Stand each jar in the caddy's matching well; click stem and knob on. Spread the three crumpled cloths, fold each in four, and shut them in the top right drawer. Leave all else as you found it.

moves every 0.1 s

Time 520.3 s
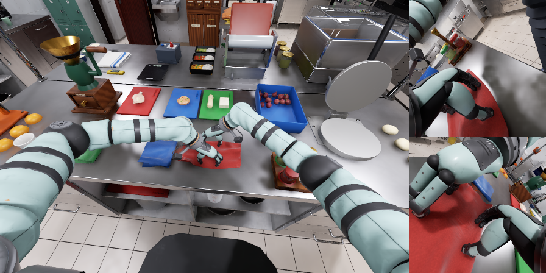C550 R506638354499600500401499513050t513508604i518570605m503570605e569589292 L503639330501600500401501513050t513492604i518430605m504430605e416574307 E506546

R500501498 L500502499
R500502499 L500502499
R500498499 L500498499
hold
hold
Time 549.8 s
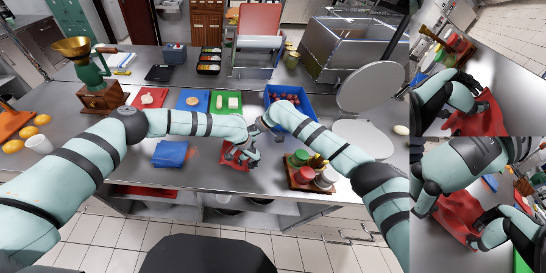C550 R541635349507600499401507512023t513522604i518557606m503557605e595585285 L538635326486599502402486513022t513478604i518443605m503443605e454567313 E506546

R501491499 L501492498
R503485499500501500500 L503486499
R505479498500502501500 L503481499500499499500e500487502
R504473495500504501500 L496478498500495498500
R503469492501507502500 L487477498500492497500
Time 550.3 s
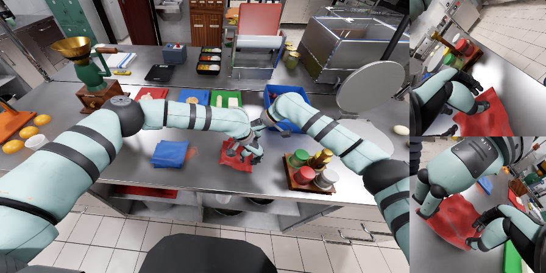C550 R543624348506600499402506517023t513522604i518557606m503557605e599581284 L537626325488599501401488508022t513478604i518443605m503443605e452561314 E506546

R501469491501509502500 L480478498500490495500
R499470490500511503500 L477480498500489495500
R500469489501512503500 L476481498500488495500
R502470488501513504500 L476482497500488495500
R505474486502513504500 L477483496500488496500
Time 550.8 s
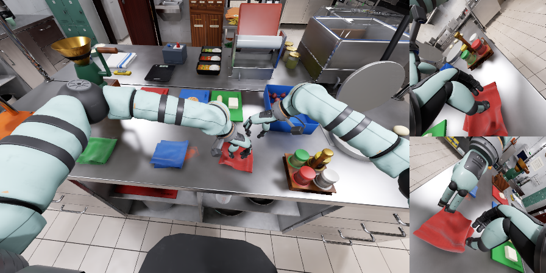C550 R544610343501600500407500536023t513522604i518557606m503557605e609574279 L527617325497600500401497488022t513478604i518443605m503443605e435552316 E506546

R507478485502513504500 L477484496500487496500
R509482485503514505500 L477486495500487497500
R510485485503514505500 L477488495501487497500
R510487485503513505500 L477490495501487498500
R510488484504513504500 L477491495501487498500
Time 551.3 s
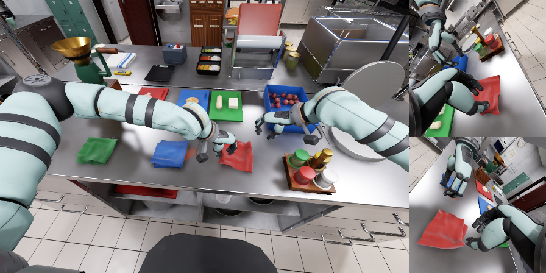C550 R549600335492599508421489561023t513522604i518557606m503557605e620570267 L514610323503600502408504462022t513478604i518443605m503443605e420548313 E506546

R510487484504513504500 L477492495501487498500
R510487484503513504500 L477492494500487498500
R511488484503513505500 L477491494500487498500
R510488485504513505500 L477492495501487499500
R509489486504512504500 L479492495501488499500
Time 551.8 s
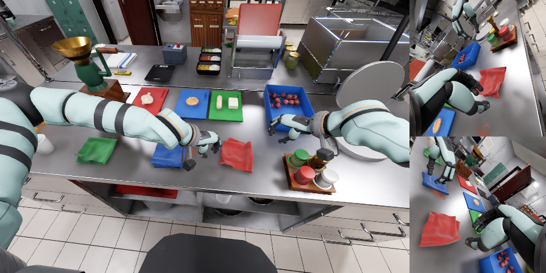C550 R555594327487597518440478577023t513522604i518557606m503557605e628566254 L502606321506600505420508441022t513478604i518443605m503443605e408548309 E506546

R507490488503510503500 L482493496501490499500
R505493491502507502500 L487495497500493499500
R503495495501504501500 L493497498500496499500
R501497497500502500500 L497498499500498500500
R500498499
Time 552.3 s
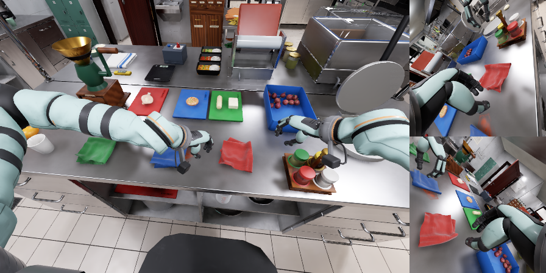C550 R557592324486597522449474582023t513522604i518557606m503557605e631563248 L497604320507600506426509433022t513478604i518443605m503443605e404548306 E506546

hold
hold
L502500500500502500500t500503500i500496500m500497500
L505501502500504500500t500509500i500491500m500491500
L511504506500507501500t500514500i500486500m500486500
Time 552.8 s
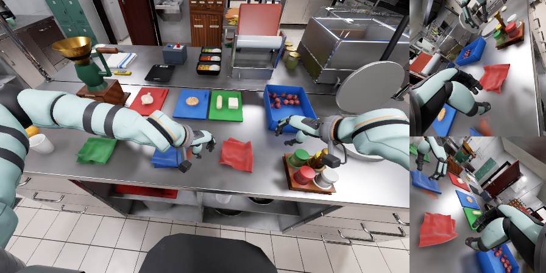C550 R557592324487597522449474582023t513522604i518557606m503557605e631563248 L499605321507600505423508436033t513483604i518438605m503437605e405548307 E506546

L517506509500511501500t500512500
L522508512500514501500e521498510
L524509513500515501500e523499510
L525509514500516501500
L525509514500516501500
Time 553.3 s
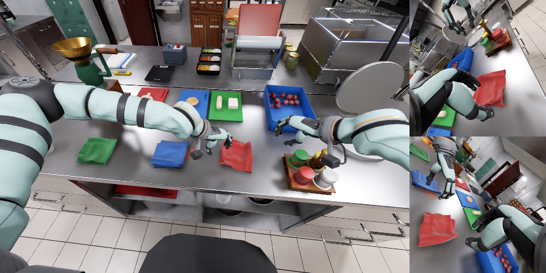C550 R557592324487597522449474582023t513522604i518557606m503557605e631563248 L512611328505600503409505460051t513493604i518429605m503429605e416548312 E506546

L525509513500516501500
L525509513500516501500
L525509514500516501500
L525510514500516501500
L524513513501516501500
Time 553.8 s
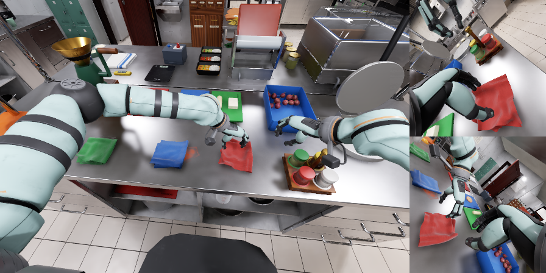C550 R557592324487597522449474582023t513522604i518557606m503557605e631563248 L525617336503600500401503486051t513493604i518429605m503428605e433552316 E506546

L523515512501516501500
L520520509501514501500
L516524507501511500500
L512525505501508500500
L509522503501506500500
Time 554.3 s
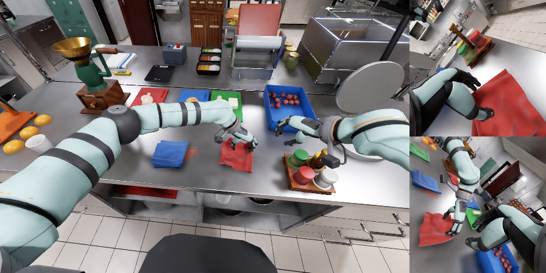C550 R557592324487597522449474582023t513522604i518557606m503557605e630563248 L536630341501600500401501511051t513493604i518429605m503428605e449567313 E506546

L505515501501504500500
L502508500501502500500
L500503499500501500500
hold
hold
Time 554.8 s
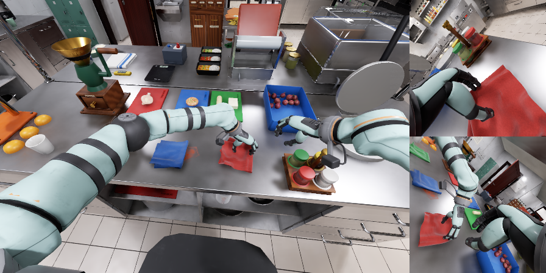C550 R557592324487597522449474582023t513522604i518557606m503557605e630563248 L537634341501600500401501514051t513493604i518429605m503428605e453571312 E506546

L499498499501500500500
hold
hold
L499499499
L499500499
L499502499
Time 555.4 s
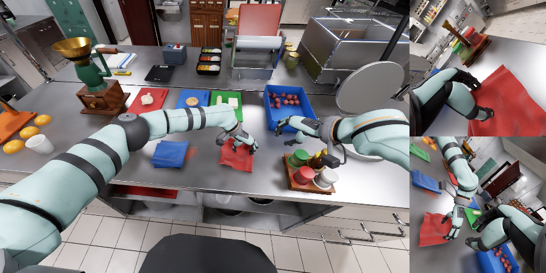C550 R557592324486597522449474582023t513522604i518557606m503557605e630563248 L537634341501600500401501514051t513493604i518429605m503428605e453572312 E506546

L499502499
L499501499
L499501499
L499502499
L498502499
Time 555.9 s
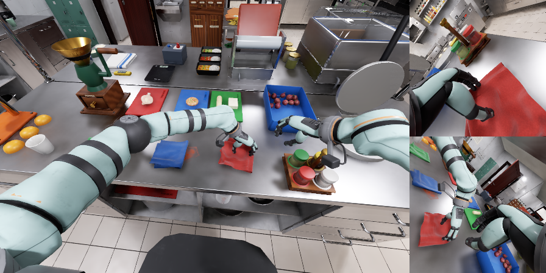C550 R557592324486597522449474582023t513522604i518557606m503557605e630563248 L537636341501600500401501514051t513493604i518429605m503428605e454573311 E506546

L498502499
L499502499
L499501499
L499501499
L499502499499500500500
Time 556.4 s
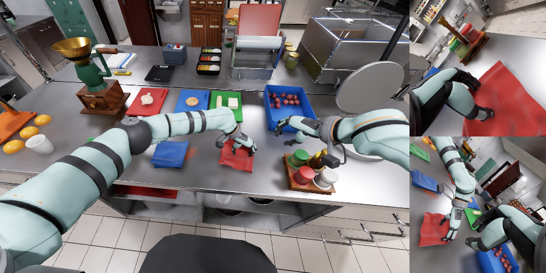C550 R557592324486597522449474582023t513522604i518557606m503557605e630563248 L537638342501600500401501514051t513493604i518429605m503428605e454574311 E506546

L499502498
L499502498
L499502499
L499498499
L498498499
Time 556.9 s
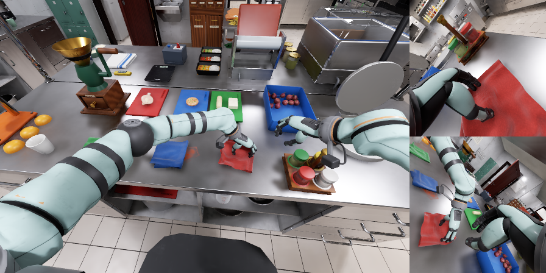C550 R557592324487597522449474582023t513522604i518557606m503557605e631563248 L537639342501600499401501514052t512493604i518429605m503429605e455575310 E506546

hold
hold
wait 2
Lm501500500
L499500499
L499501499
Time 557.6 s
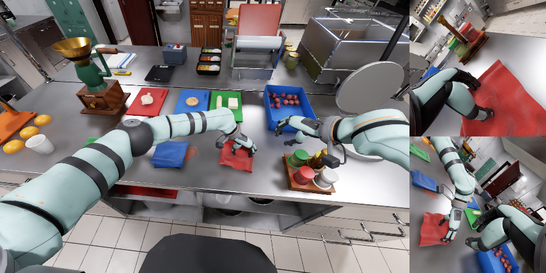C550 R557592324487597522449474582023t513522604i518557606m503557605e630563248 L537639342501600499401501514052t513493604i518429605m504428605e455575310 E506546

L499502499
hold
Lt501500501m499500501
Li499499500
hold
L498502499m500499500
hold
Lt500498500i500503500m500501500
Lt501492500i500507500m500504500
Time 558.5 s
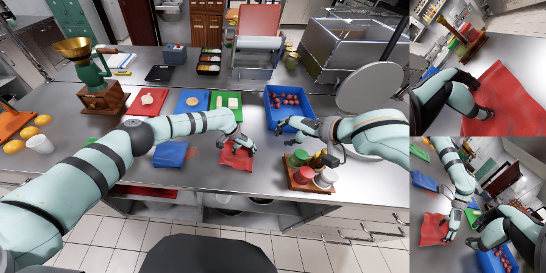C550 R557592325486597522449474582023t513522604i518557606m503557605e630563248 L537639342500600499401501514052t513493605i517429605m503429605e455575310 E506546

Lt501487499i500510500m500505500
Lm500505500
Lt501488498i500507499m500506499
Lt500490498i500507499m500507499
Li500506499m500507499
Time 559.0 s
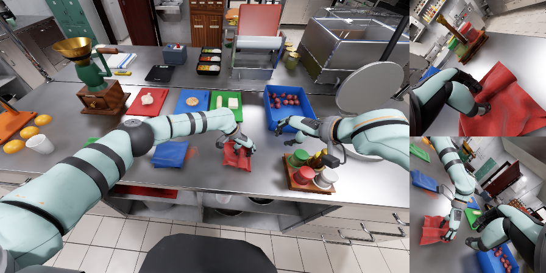C550 R557592325487597522449474582023t513522604i518557606m503557605e631563248 L537639342500600499401500514032t513482604i517439605m503436605e456575310 E506546

Lt500495500m500505500
Lt500496500i500504500m500504500
Lt500496500m500504500
L498502499t500496499i500504499m500504500
Lt501495499i500504499m500504500
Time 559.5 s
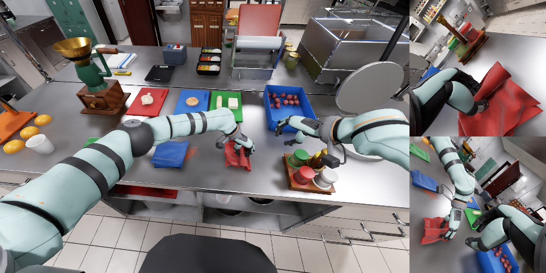C550 R557592324487597522449474582023t513522604i518557606m503557605e631563248 L537639342501600499401501514019t513476603i517445604m503444604e455575310 E506546

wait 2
L499502499i500502500m500502500
Lt500498500i500502500
Lt500497500i500502500
Li500502500m500502500
Li500503500
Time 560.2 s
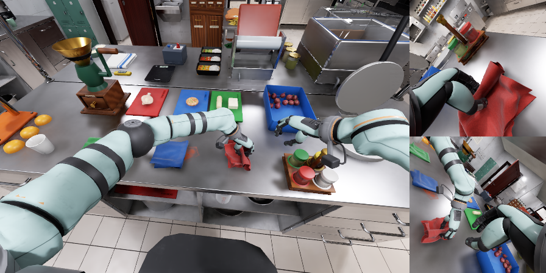C550 R557592325487597522449474582023t513522604i518557606m503557605e631563248 L537639342501600499401501514011t513472603i517449604m503448604e455575310 E506546

Lt500497500
L499499499t501496499i500504499m500503500
Lt501490498i500507498m500504500
L498499499t501490497m500504499
L498495499t501490497i500507498m500504499
L498490498t501491497i500507498m500504499
